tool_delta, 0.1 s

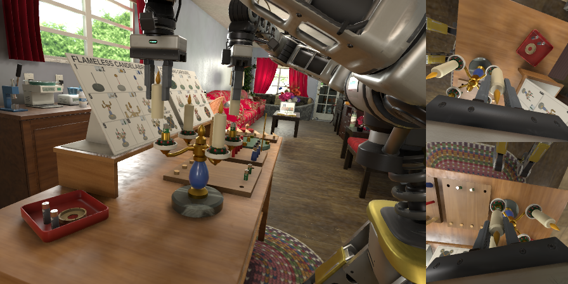R 63 33 681, 0 100 0, 6 0 -100, 27. L -120 38 564, 0 100 0, -96 0 26, 27. Base. Camera 340, 2 24 97, 100 -7 0

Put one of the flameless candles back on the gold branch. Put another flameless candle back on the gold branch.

R501504503500500499490 L480496499500500484473 B500500500
